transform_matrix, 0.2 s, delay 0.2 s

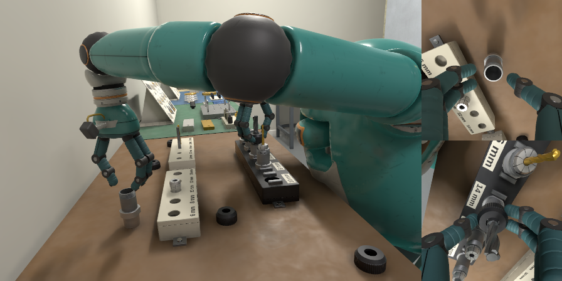R 274 -80 966, -2 -1 -100, 87 49 -2, 34, tips 0 -26 145, 12 24 146, -12 26 146. L 584 138 962, -1 1 -100, 91 -41 -1, 41, tips 0 29 146, 12 -29 147, -12 -28 147. Base. Camera 445 675 1175, -6 -96 -27, -99 8 -7
right matrix: -0.490 0.871 -0.021 0.274 0.872 0.490 -0.011 -0.080 0.001 -0.024 -1.000 0.966; gripper: 0.034; thumb: 0.000 -0.026 0.145; index: 0.012 0.024 0.146; middle: -0.012 0.026 0.146
left matrix: 0.407 0.913 -0.010 0.584 0.913 -0.407 0.007 0.138 0.002 -0.012 -1.000 0.962; gripper: 0.041; thumb: 0.000 0.029 0.146; index: 0.012 -0.029 0.147; middle: -0.012 -0.028 0.147
base: 0.000 0.000 0.000

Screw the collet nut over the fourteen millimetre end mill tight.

right matrix: 0.357 0.934 -0.022 0.274 0.934 -0.356 0.008 -0.079 0.000 -0.023 -1.000 0.966; gripper: 0.019; thumb: 0.000 -0.015 0.142; index: 0.012 0.017 0.145; middle: -0.012 0.018 0.144
left matrix: 0.407 0.913 -0.010 0.584 0.914 -0.407 0.007 0.138 0.002 -0.012 -1.000 0.962; thumb: 0.000 0.029 0.145; middle: -0.012 -0.028 0.146
